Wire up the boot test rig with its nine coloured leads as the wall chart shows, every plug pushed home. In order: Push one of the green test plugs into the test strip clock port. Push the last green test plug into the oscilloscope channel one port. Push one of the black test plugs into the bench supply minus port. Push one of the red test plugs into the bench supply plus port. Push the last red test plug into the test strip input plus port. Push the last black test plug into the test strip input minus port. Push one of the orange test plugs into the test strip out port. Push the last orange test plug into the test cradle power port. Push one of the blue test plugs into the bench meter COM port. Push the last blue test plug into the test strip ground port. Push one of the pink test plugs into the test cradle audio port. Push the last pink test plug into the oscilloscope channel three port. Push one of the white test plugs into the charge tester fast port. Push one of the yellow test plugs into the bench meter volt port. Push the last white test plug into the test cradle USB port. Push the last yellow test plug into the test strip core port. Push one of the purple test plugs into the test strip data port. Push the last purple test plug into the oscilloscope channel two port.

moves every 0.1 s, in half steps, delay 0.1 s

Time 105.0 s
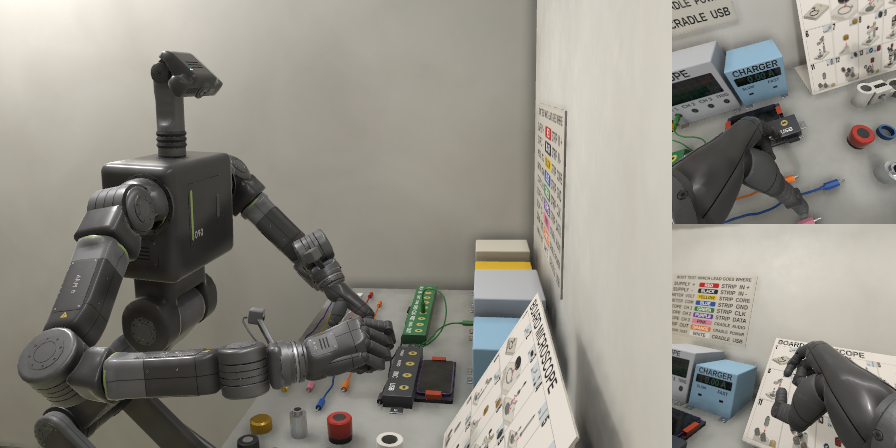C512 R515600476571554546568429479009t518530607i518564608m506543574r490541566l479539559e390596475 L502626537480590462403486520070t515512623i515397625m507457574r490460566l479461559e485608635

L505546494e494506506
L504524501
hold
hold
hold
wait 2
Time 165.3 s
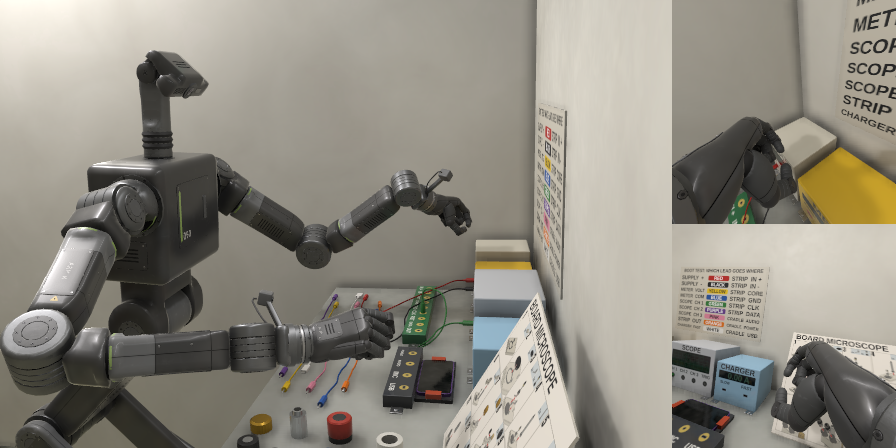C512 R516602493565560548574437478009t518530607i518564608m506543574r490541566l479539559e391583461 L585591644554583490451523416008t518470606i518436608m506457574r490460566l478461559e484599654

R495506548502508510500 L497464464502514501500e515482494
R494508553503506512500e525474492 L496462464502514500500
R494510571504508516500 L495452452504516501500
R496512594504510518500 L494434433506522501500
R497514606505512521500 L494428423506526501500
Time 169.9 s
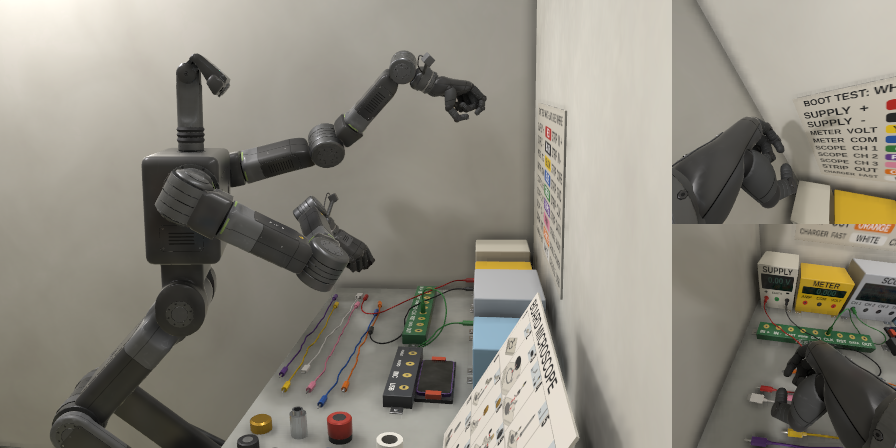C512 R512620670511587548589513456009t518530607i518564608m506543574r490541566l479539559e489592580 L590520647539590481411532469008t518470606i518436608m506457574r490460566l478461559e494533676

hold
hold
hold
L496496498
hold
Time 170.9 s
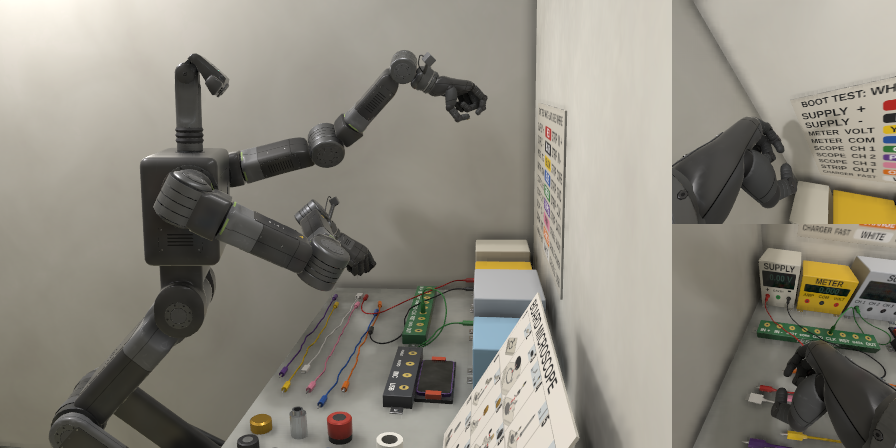C512 R513623670509587549590514459009t518530607i518564608m506543574r490541566l479539559e490590579 L590520646539590482411532469008t518470606i518436608m506457574r490460566l478461559e495533677

R509544513500490500500e494510498
R509544513502488500500e492512500
R509544513502488500500e492512500
R509544513500490500500e492512504
R507544512500490500500
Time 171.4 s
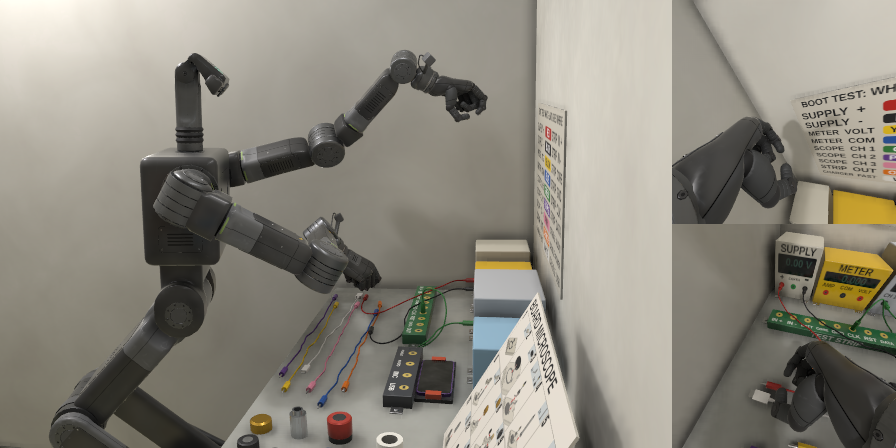C512 R516636674504587550594514468009t518530607i518564608m506543574r490541566l479539559e489592579 L590519646539590482411533469008t518470606i518436608m506457574r490460566l478461559e495533677

R505542510500492498500
R502536504
R498526500
R498514498
hold
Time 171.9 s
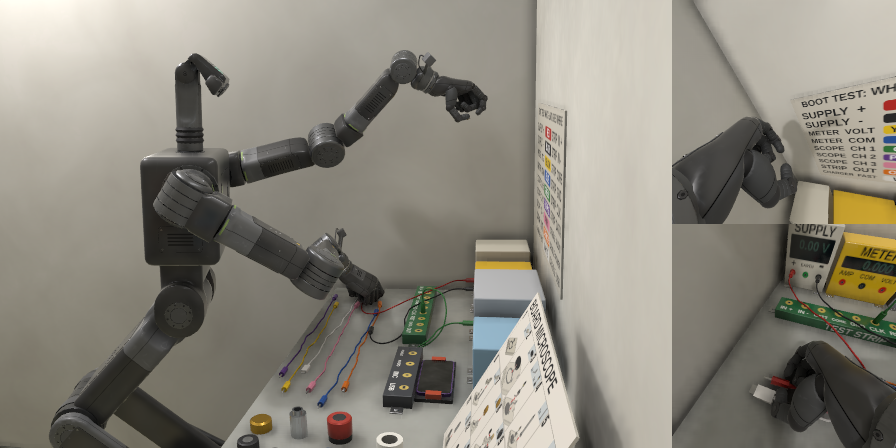C512 R517647676502587550595513473009t518530607i518564608m506543574r490541566l479539559e486596580 L590520646539590482411532469008t518470606i518436608m506457574r490460566l478461559e495533677

hold
hold
R496504500
R496506500
R496508500
Rt500501500i499501502
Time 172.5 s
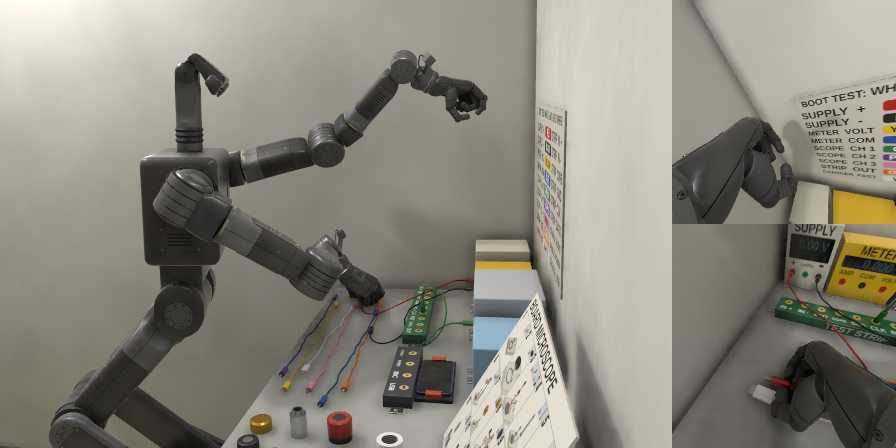C512 R517647676502587550596513473008t518530607i518563607m506543574r490541566l479539559e486596580 L590519646539590482411533469008t518470606i518436608m506457574r490460566l478461559e495533677

R496508500t500505500i500497502
hold
Ri500497501
R494508500t500503499i500496501
hold
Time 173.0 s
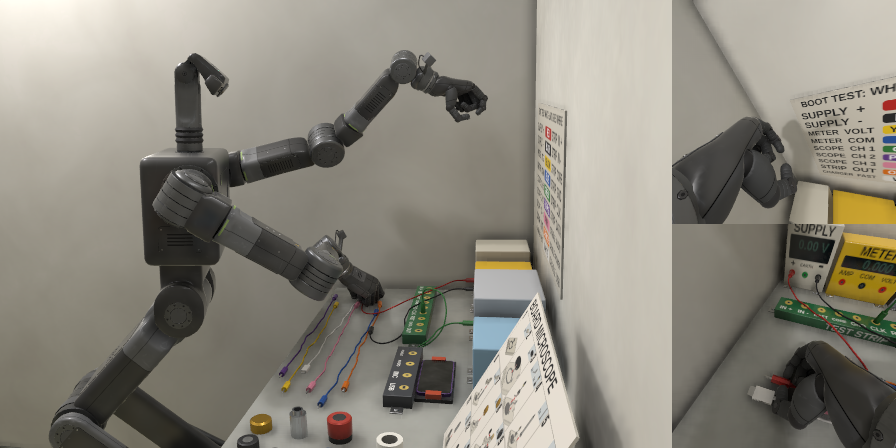C512 R518647676503587550596512473003t518534607i519560607m506543574r490541566l479539559e486596580 L590520646539590482411532469008t518470606i518436608m506457574r490460566l478461559e495533677

Rt500497500i500501501
Rt501504497i501495498m500500499r500500499l500501499
R494510500t501512494i502490495m500500497r500500497l501501498
Rt502517491i503486492l501500497
Rm500500497r500500497l501500497
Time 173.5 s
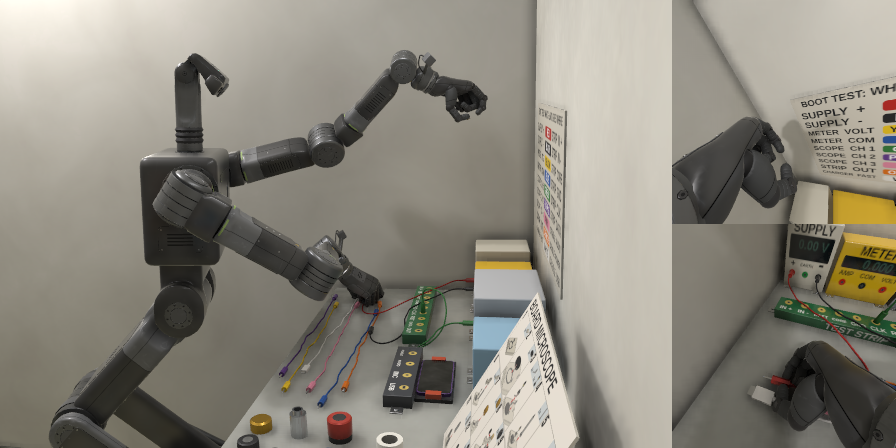C512 R518647676503587549596512473000t518535605i519558606m506543573r490541565l479539558e486596580 L590519646539590482411532469008t518470606i518436608m506457574r490460566l478461559e495533677

Ri503486492m500500497r500500497
Rm500500497r500500497l500500498
Rm500500497r500500497l500500498
R494510500m500500497l500500498
Rm500500497r500501497l500501498
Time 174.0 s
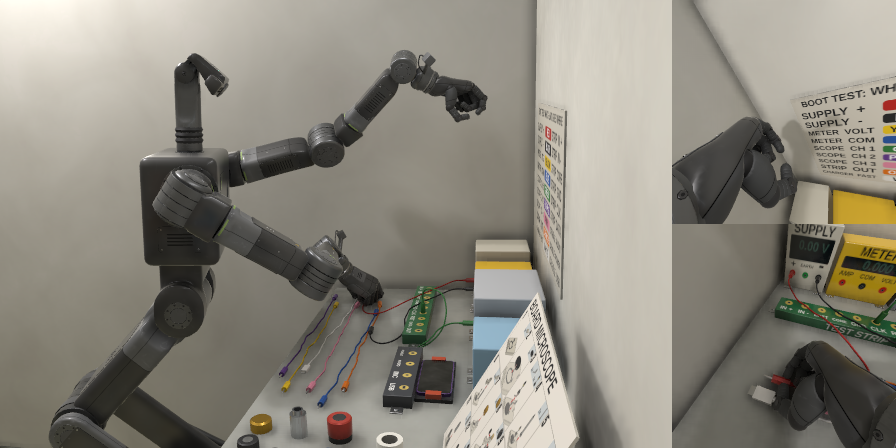C512 R518647676503587550596512473000t518536605i518558607m506544568r490540560l479539554e486596580 L590519646539590482411533469008t518470606i518436608m506457574r490460566l478461559e495533677

R498490500500500502500
R494474500500500504500m500500497l500501498
R496454500500498502500t502512493i503487493m500501498r499501498
R500438500496494496500t501508496i502491495m500501498l500501499
R508436500491488489500t500505497i501494496l500501499e524460503
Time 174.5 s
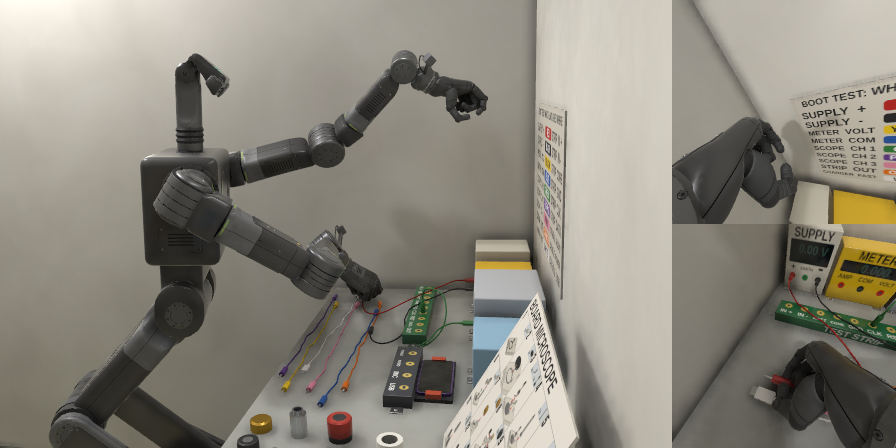C512 R517643676501587549596513474000t518537605i518558607m507544564r490541557l479541552e487595580 L590520646539590482411532469008t518470606i518436608m506457574r490460566l478461559e495533677

R512446501485482485500m500501499r500502499e526454508
R516456501479478481500i501494497
R516466503479476481500t501506497r500501500
R516474503479476481500
R516478501479476479500
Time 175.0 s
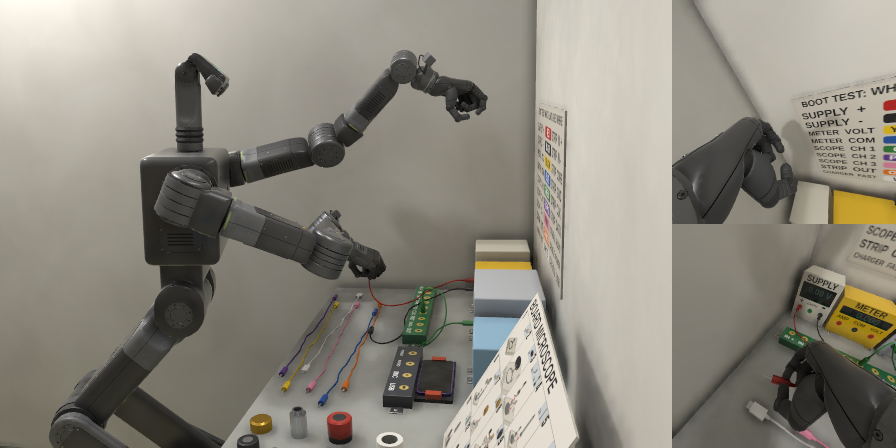C512 R521630676507593537599496490000t518536605i518558607m507545562r490543556l478542551e493584582 L590519646539590482411532469008t518470606i518436608m506457574r490460566l478461559e495533677

R516480501479476479500
R516484501477476479500e504492506
R516486501479476479500e498506504
R514488501479476481500t501507497i502493496e496508502
R516488501479476479500t500506497e500496502
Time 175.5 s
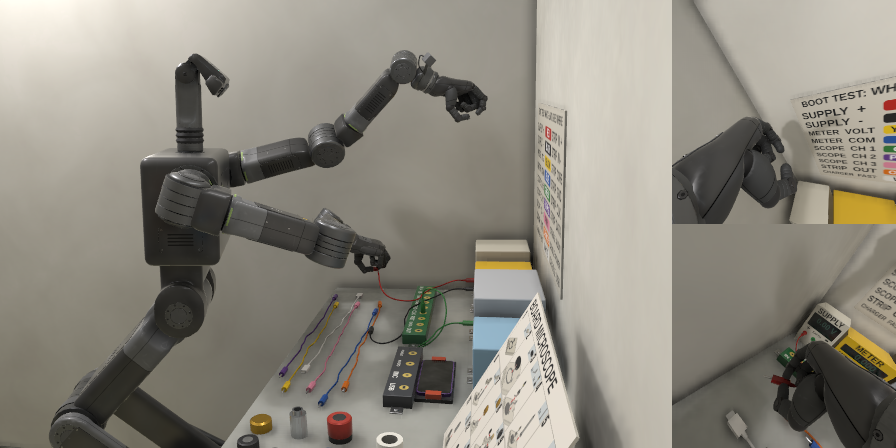C512 R526626676519596520596478515000t518536605i518557607m507545562r490543556l478542551e495580583 L590520646539590482411532469008t518470606i518436608m506457574r490460566l478461559e495533677

R516490501479476479500t501506497e500500500
R518490499479478479500e500504498
R518492499479476479500i500494496e498508498
R520492501479476479500t501508496i500492495e498504496
R520492499479476479500t501506497i500494496e500498496
